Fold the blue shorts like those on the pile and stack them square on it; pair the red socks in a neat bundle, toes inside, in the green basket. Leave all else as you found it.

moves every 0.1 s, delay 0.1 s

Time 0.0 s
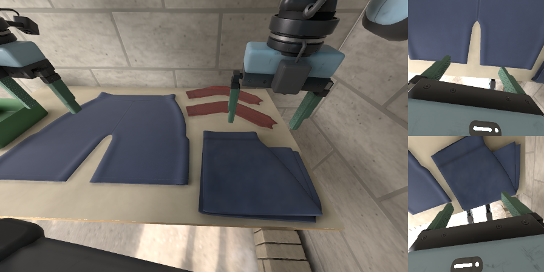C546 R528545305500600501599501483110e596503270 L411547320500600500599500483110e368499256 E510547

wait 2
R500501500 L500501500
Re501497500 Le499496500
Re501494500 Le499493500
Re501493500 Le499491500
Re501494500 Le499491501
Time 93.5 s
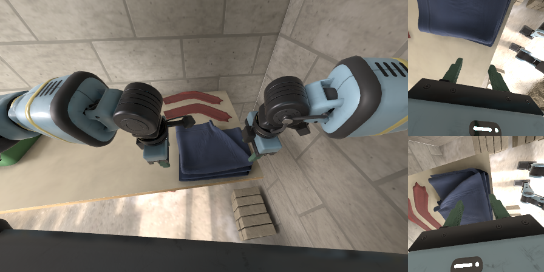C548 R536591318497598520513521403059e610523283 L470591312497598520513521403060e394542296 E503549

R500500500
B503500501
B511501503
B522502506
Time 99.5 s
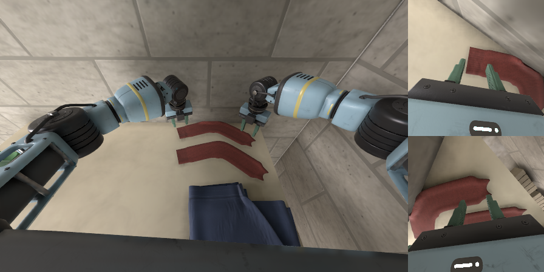C548 R551616360500600500579500439046e590544296 L471616373493598520595500532048e423557305 E503549

L499500500500500500500
R501501500 L500501500500500500497
R502506499 L501506499
R502512498 L501512498500499500500
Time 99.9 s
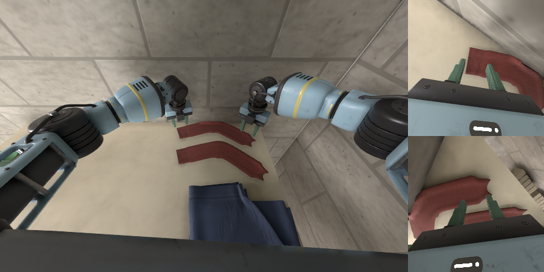C548 R551616360500600500580500440046e590544296 L471616374494598520595500532045e423557305 E503549

R503518496 L500517497
R504520496500500500497 L500519497500499500500
R504518496 L500519497
R503515496 L500515497500499500500
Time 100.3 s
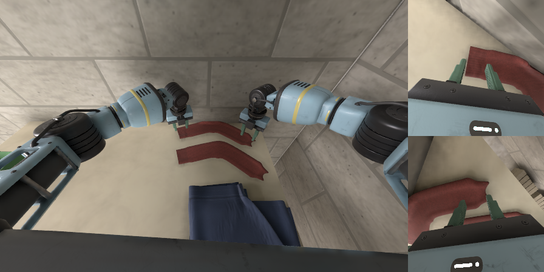C548 R553624358500600500580500440043e591548295 L471624372493598520594500533045e424561304 E503549

R501509498 L500508498
hold
R500500500
hold
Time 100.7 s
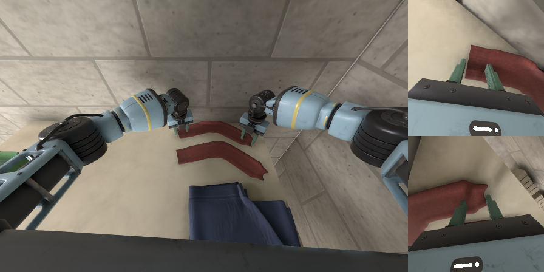C548 R553627358500600500580500440043e591549295 L471627371493598520594500534045e424563304 E503549

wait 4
R500500499
hold
hold
hold
R500502500 L500503500
R500504500 L500504500
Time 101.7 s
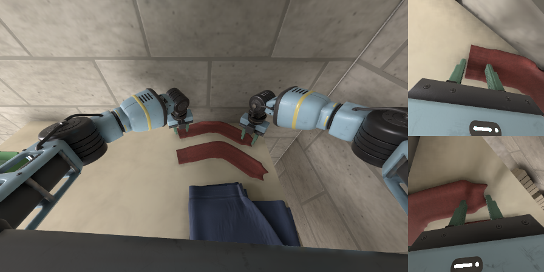C548 R553627357500600500580500440043e592549295 L471627372493598520594500534045e424563304 E503549

R499505500 L500504500
R500503500 L500503500
R500502500
L500501500
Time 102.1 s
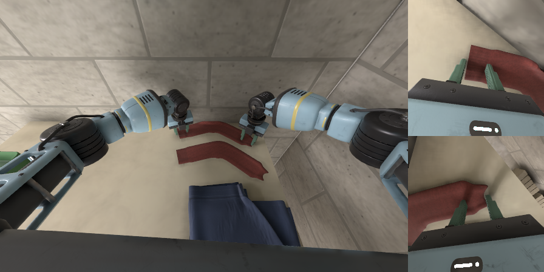C548 R553629358500600500580500440043e591550295 L471628372493598520594500534045e424563304 E503549

hold
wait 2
R499501501500500500493 L501501501500500500494
R498501501500500500490 L502502501500500500488
R498502501500500500493 L503502501
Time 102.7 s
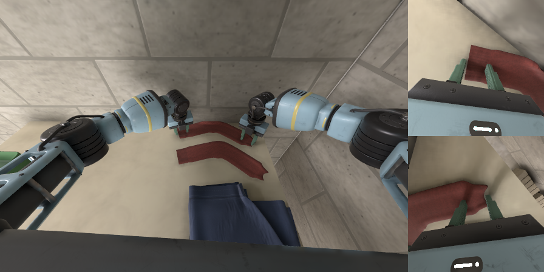C548 R553629358500600500580500440033e591550295 L471629372493598520594499534033e424563304 E503549

R498501502500500500490 L502501501500500500492
R498501502500500500495 L502501501
R499501502499500499497 L502502501500500501496
R498501502 L502501501
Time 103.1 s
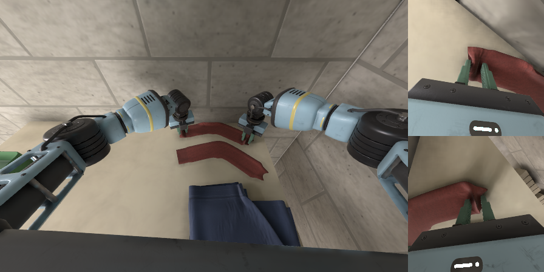C548 R552629358500600500580500440023e590550296 L472629372494598520594499534021e426563304 E503549

R498502501500500500494 L502501501499500500494
R498501501 L503502501
R498501502500500500495 L503502501500500500495
L503501501
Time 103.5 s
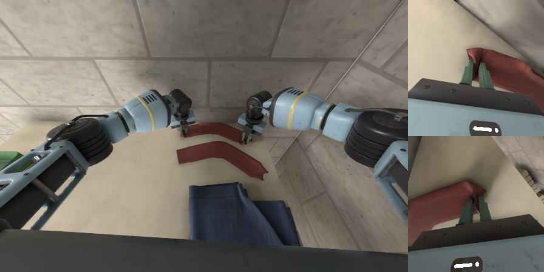C548 R551629359500600500580500440009e589551296 L473629372493598520594500533010e427563304 E503549

R498501502500500500497 L502502501500500500497
R498501502 L502502502
R498502502 L502502502
R497502502 L502502501
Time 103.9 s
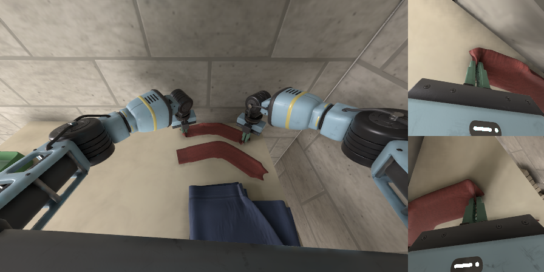C548 R551629360500600500580500440004e588551297 L474629373493598520594500533004e429563304 E503549

R497501502 L503502501
hold
hold
hold
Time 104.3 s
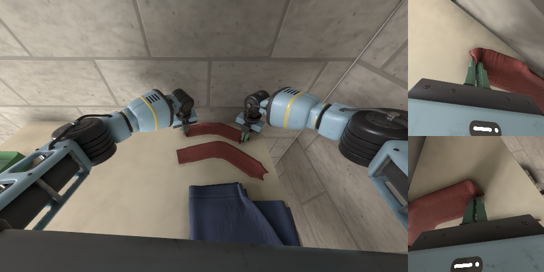C548 R550629360500600500580500440004e587551297 L475629373493598520594500533004e429563304 E503549

R500496500 L500496500e499494502
R500490500 L500490500
R500484499 L500484500500500500500
R500482497 L501483497499500500500
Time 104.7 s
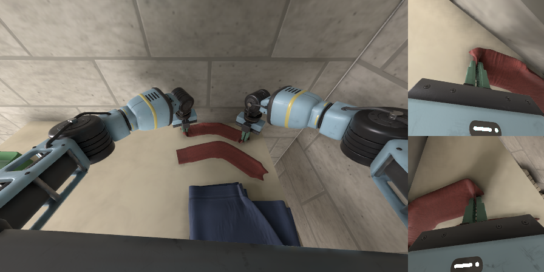C548 R550626360500600500580500440004e588549296 L475626373493598520594500533004e428561305 E503549

R500481496 L500482496499501500500
R501482495 L500482495499501500500
R501483493 L500483494499500499500
R501483491 L501484492498500499500
